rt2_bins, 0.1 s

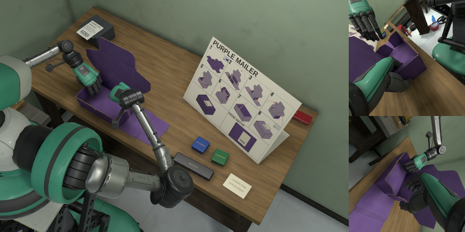R 437 -93 918, 41 -7 -91, 17 98 0, 43, tips 15 19 124, 21 76 125, 4 78 125, -12 77 122, -28 80 109. L 477 113 825, 0 0 -100, 28 96 0, 4, tips 15 -38 123, 20 -58 124, 4 -57 124, -12 -55 121, -27 -57 109. Base. Camera -241 -602 2103, 50 22 -84, 41 -91 0

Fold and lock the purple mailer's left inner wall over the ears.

0 131 129 125 122 122 136 188 128 126 128 128 128 128 128 126 128 128 127 128 128 128 128 128 128 128 128 128 128 255 128 128 128 128 128 128 128 128 128 128 128 128 128 128 128 128 128 128
